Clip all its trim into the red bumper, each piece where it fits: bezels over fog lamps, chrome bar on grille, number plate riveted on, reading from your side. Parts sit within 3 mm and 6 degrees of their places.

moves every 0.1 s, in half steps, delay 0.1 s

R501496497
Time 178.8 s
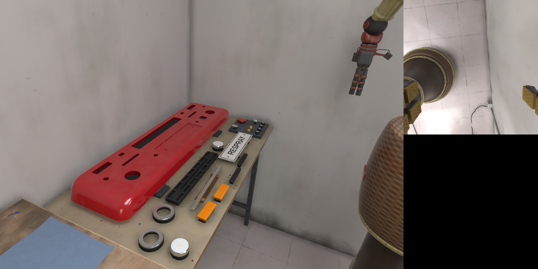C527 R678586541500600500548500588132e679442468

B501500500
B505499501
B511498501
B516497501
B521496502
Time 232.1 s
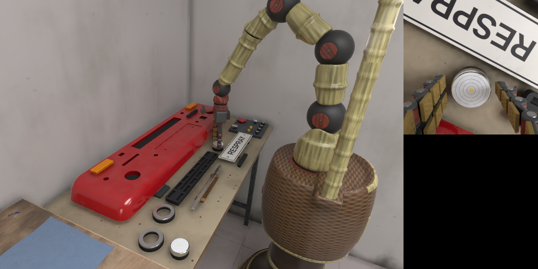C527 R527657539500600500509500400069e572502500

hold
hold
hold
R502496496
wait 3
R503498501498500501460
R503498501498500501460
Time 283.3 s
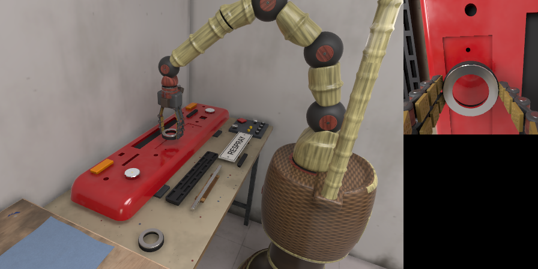C527 R471628503500600501409500542075e555500479

R455496402
R455494402
R455496402
R455496402
R455498402
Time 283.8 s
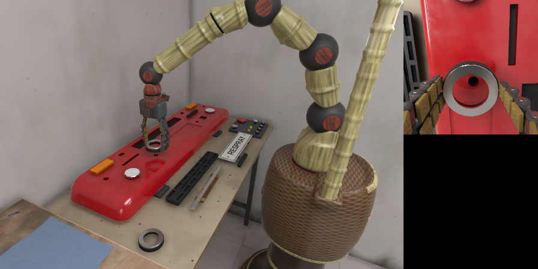C527 R457628474500600501409500542075e546505466

R455496402
R457498406
R461500415
R472510434
R482520459
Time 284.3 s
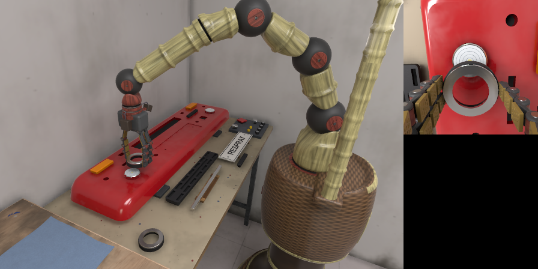C527 R446629451500600501409500542075e539510457

R494522480
hold
hold
hold
hold
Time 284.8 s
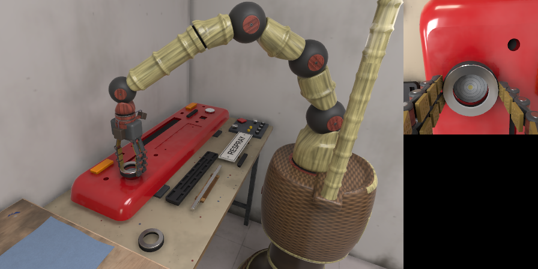C527 R443633445500600500409500542075e536513455

hold
hold
R503496505
hold
hold
hold
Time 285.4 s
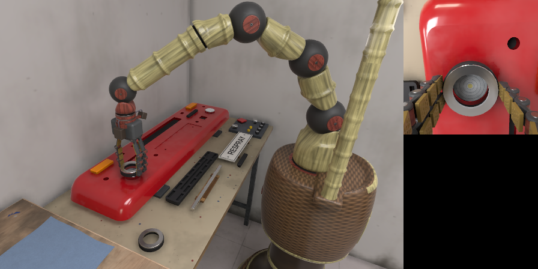C527 R443633446500600500409500542075e536513455

hold
R504500502
R504502502
R504506502502500499500
R503506501
R503508501
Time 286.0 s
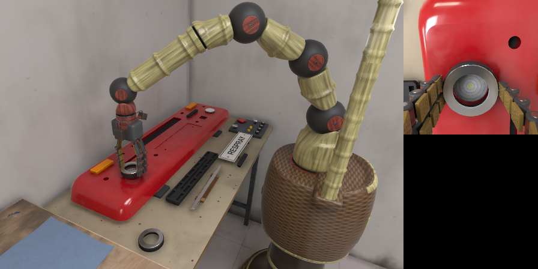C527 R444634446500600501409500542075e536514455

R503508501
R504506502
R504506502
R503508501
R503508501
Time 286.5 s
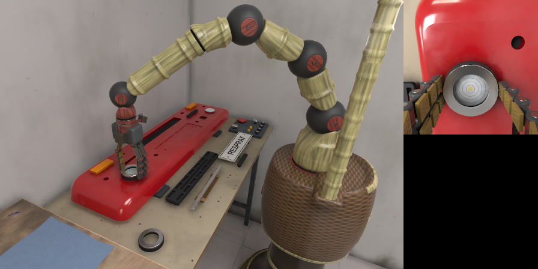C527 R444637446500600501409500542075e535516455

R503508501
R503514501
R503518501
R504522502
R504528502
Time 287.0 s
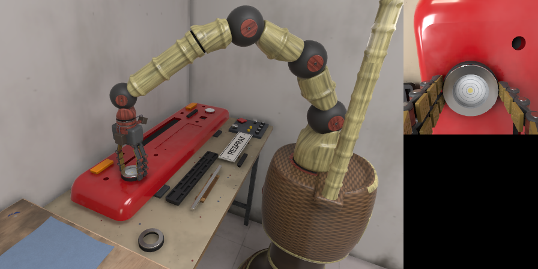C527 R444638446500600501409500542075e534516454

R501530502
R503534501
R504536502
R501496502500500500500
hold
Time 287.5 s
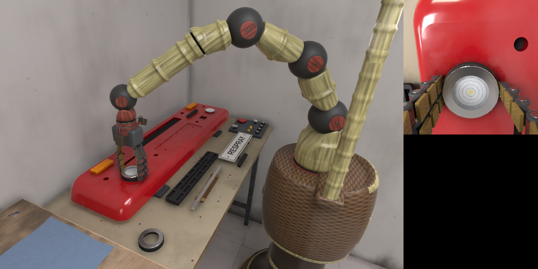C527 R444639446500600501409500541076e533517454

hold
hold
hold
hold
R504490502500502500500
R504486502
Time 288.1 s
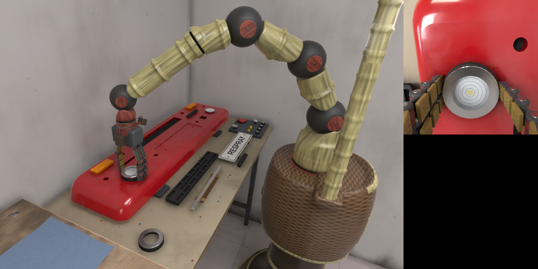C527 R443639446500600501409500541075e534516455

hold
hold
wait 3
R504494502
hold
hold
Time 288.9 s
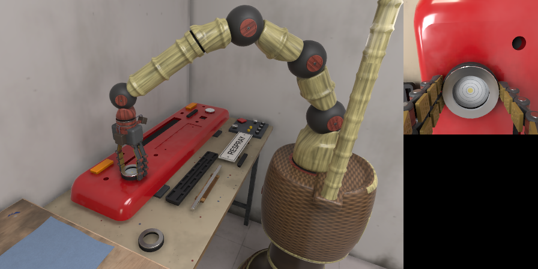C527 R444638446500600501409500542075e535515455

hold
R503496501500500500513
hold
hold
hold
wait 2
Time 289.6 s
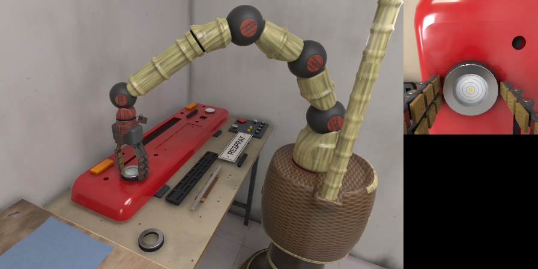C527 R444637446501600501409500542087e535515455

R503492501
R503484501498500501500
R503474501
R504468502
R503474501
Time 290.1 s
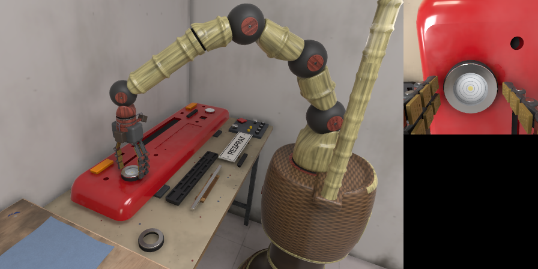C527 R444635446500600500409500542088e536514455

R503486501
R503494501
hold
hold
R503496501500500500462
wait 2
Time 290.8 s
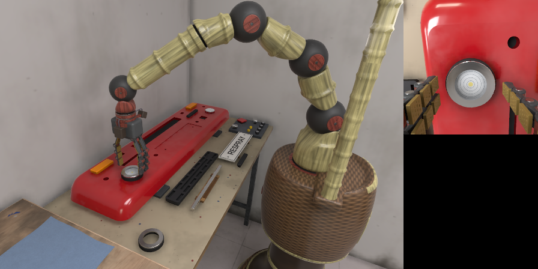C527 R444632446500600500409500542088e536513455

hold
hold
hold
hold
hold
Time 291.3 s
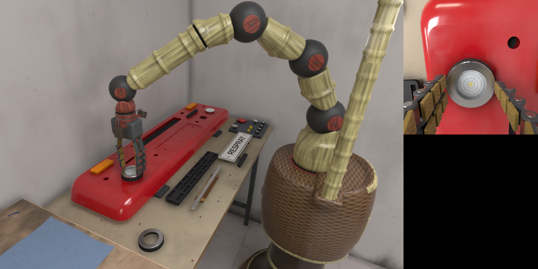C527 R444632446500600500409500542064e536513455

hold
hold
R503498501
R504504502
R504508502
R503508501
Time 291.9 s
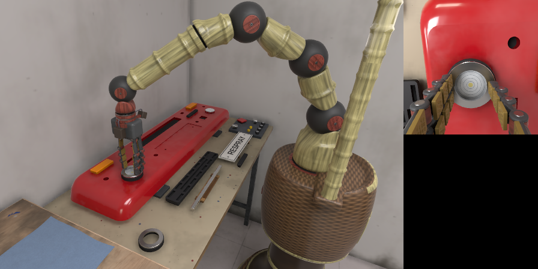C527 R444633446500600500409500542050e536513455

R503506501
R504512499
R504516499
R504520499500500500500
R504526499
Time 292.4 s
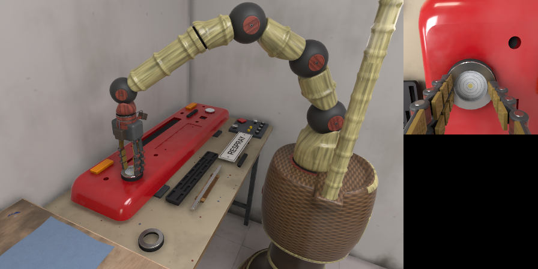C527 R444634446500600500409500542050e536514455

R504530499
R503534501500500500497
R503538501500500500508
R504544499
R500498500500500500500
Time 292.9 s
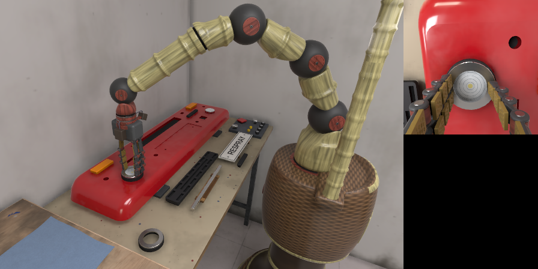C527 R444634446500600500409500542051e534515455

R502498499
hold
hold
R510500500
hold
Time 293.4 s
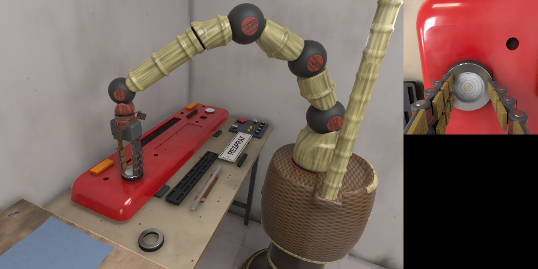C527 R443634446500600500409500542049e535514455

hold
R510492500500500500500
R510482500
R504478499
R501482502
